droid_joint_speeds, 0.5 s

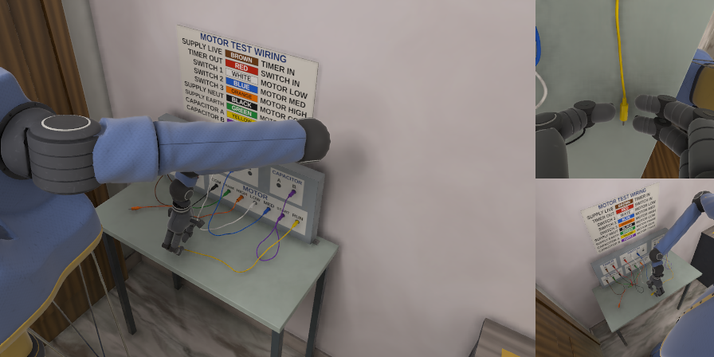R joints 78 41 -121 123 -54 -27 -15, 481 -165 27, -1 10 -99, -100 1 1, 22, tips 0 -23 159, 15 22 160, -15 21 160. Torso joints 905. Camera -417 -861 1178, 73 30 -61, 40 -91 3

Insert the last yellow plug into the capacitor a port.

[-0.03, -0.02, -0.03, -0.06, 0.06, 0.00, -0.08, 0.85, 0.000, 0.000, 0.000, 0.000, 0.000, 0.000, 0.000, 0.000, 0.000, 0.001]
